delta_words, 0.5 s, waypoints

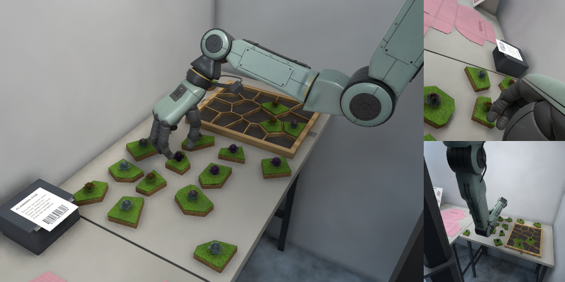R -71 585 766, 1 100 1, -87 2 -50, 40, tips 20 27 149, 31 86 150, 8 85 150, -13 48 80. Base. Camera 671, 1 59 80, 100 -2 0

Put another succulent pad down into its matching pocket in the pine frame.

R left 65 down 12 near 50 ccw 15 tipleft 1 close 1t500500500i500500500m500500500r500500499 B500500500
